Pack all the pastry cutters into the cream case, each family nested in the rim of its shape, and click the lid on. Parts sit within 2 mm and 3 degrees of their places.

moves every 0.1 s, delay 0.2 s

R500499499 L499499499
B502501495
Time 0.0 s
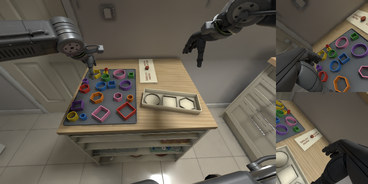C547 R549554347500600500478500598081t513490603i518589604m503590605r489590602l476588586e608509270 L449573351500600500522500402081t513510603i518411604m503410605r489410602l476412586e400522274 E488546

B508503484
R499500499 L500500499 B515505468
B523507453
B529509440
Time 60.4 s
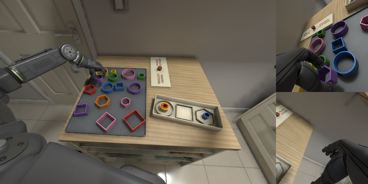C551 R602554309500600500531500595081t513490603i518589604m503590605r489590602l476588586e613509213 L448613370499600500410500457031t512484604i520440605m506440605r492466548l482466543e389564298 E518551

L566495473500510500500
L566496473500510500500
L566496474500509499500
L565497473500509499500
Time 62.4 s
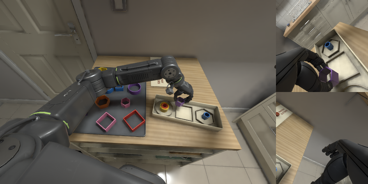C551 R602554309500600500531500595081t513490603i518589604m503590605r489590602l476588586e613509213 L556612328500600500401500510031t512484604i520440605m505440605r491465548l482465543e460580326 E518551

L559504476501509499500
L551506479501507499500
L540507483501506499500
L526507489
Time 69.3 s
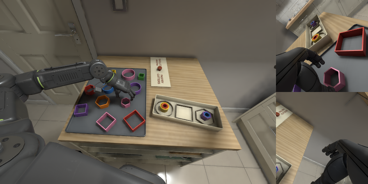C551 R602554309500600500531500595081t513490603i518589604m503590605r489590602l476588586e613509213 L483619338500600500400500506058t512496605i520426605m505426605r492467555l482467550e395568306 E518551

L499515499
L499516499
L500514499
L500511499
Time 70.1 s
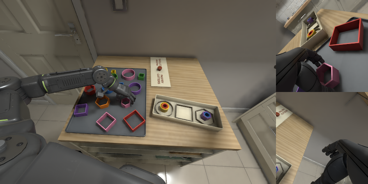C551 R602554309500600500531500595081t513490603i518589604m503590605r489590602l476588586e613509213 L483627338500600500400500506060t512497604i520425605m505425605r492467555l482467550e396571306 E518551

Lt500495500i500505500m500505500
hold
Lt500495500i500505500m500505500
Lt500495500i500505500m500505500
Lt500496500i500505500m500505500
Lt500496500i500505500m500505500
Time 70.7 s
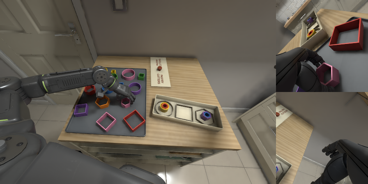C551 R602554309500600500531500595081t513490603i518589604m503590605r489590602l476588586e613509213 L483627338500600500400500506049t512492605i520430605m505430605r492467555l482467550e396571306 E518551

Lt500501500i500505500m500505500
Lt500497500i499501500m500501500
Lt501491499i499502500m500502499r500499499l500500499
Lt501484498i499504499m500504498r500500497l500500498
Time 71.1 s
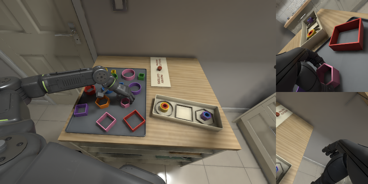C551 R602554309500600500531500595081t513490603i518589604m503590605r489590602l476588586e613509213 L483627338500600500400500506044t512492605i520435605m505435606r492467555l482467550e396571306 E518551

L500494499i500506499m500506498l501500498
L500484499t501486498i500508499m500508498r500500498l501500498
L506473498500499500500r500500498l501500498
L516465496500496500500r500500498l500500498
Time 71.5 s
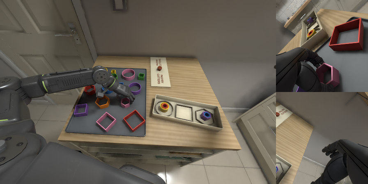C551 R602555309500600500531500595081t513490603i518589604m503590605r489590602l476588586e613509213 L483626338500600500400500506042t513489604i520434605m505434605r492466553l482467548e396570306 E518551

L533467492500492500500r500500498l500500498
L549473489500488500500
L562481486500485500500m500507499r500500498l500500498
L568487485500483500500
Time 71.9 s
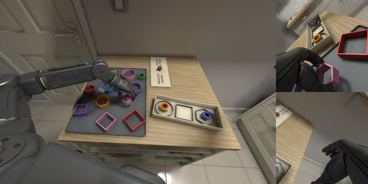C551 R602554309500600500531500595081t513490603i518589604m503590605r489590602l476588586e613509213 L489616337500600500400500501041t513489604i520435605m505435605r492466550l482467546e400569310 E518551

L570491485500483499500
L570493484501482499500
L570495484501482499500t500486498r500499499l500499499
L570496484501482499500
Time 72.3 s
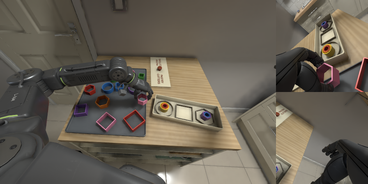C551 R602555309500600500531500595081t513490603i518589604m503590605r489590602l476588586e613509213 L511612333499600500402499483041t513489604i520435605m505435605r492467549l482467544e417574320 E518551

L571497484500482499500
L571498484500483499500
L571500484501483499500t501486498r499499499l500499499
L570501484501483500500
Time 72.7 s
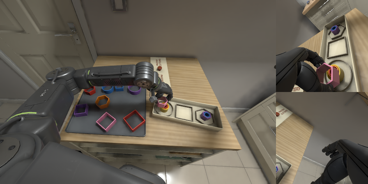C551 R602555309500600500531500595081t513490603i518589604m503590605r489590602l476588586e613509213 L534611328499600500407499463041t512489604i520435605m505435605r492466548l482466543e441578327 E518551

L570502484501482499500
L570502484501482499500
L567504485501483499500
L563506485500484500500
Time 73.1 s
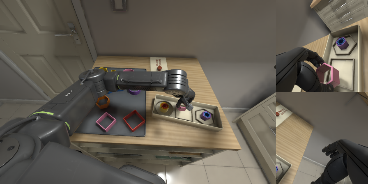C551 R602555309500600500531500595081t513490603i518589604m503590605r489590602l476588586e613509213 L557611323500600500416499446041t512489604i520435605m505435605r491465547l482465543e467580325 E518551

L554508487500486500500
L542510490500489500500
L528509493501493499500
L514507496501496499500
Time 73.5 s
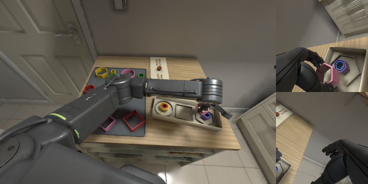C551 R601555309500600500531500595081t513490603i518589604m503590605r489590602l476588586e612509213 L577613319499600499427499432041t512489604i520435605m505435605r491465547l482465543e488580316 E518551

hold
hold
hold
hold
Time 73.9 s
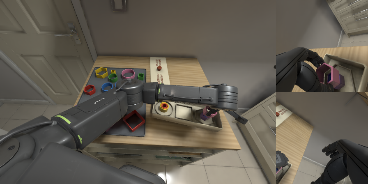C550 R603551306500600500532500595081t513490603i518589604m503590605r489590602l476588586e613505210 L585611315500600500430500429041t512489604i520435605m505435605r491465547l482465543e493576312 E518551

L499502500e500497501
L499504500e500495502
L499507500t502486498r500499500e499493503
L499508500e500495502
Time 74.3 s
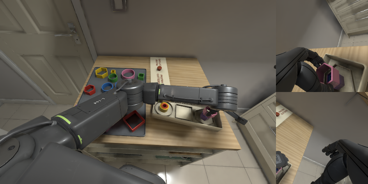C551 R601555309500600500531500595081t513490603i518589604m503590605r489590602l476588586e612509213 L583616318500600500430500428041t512489604i520435605m505435605r491465547l482465543e492579314 E518551

L499510500e500497501
L498511500e500497501
L498513499e500498501
L498515499500499500500e499497501
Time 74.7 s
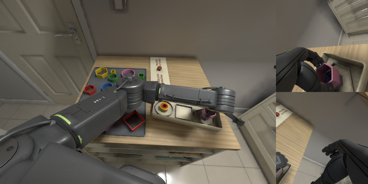C551 R601555309500600500531500595081t513490603i518589604m503590605r489590602l476588586e613509213 L583619318500600500430500428041t513489604i520435605m505435605r491464547l482465543e491578315 E518551

L498515499e501499500
L498514500500498500500e501497500
L499510499e502498499
L499507499e502495500
